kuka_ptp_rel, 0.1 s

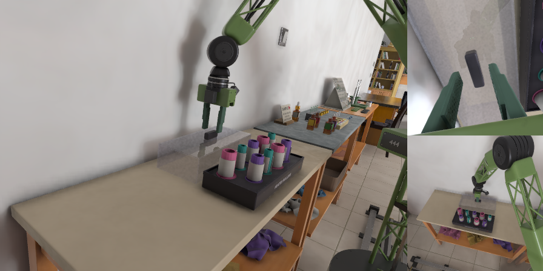R joints 13 44 105 0 31 126, 832 -178 103, 0 0 -100, -65 76 0, 41. Torso joints 654. Base. Camera 1114 600 332, -30 -91 -29, -95 28 11

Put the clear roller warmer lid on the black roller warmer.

PTP_REL {A1 0.01, A2 0.50, A3 0.16, A4 0.03, A5 -0.66, A6 -0.04}
GRIP(36.2)
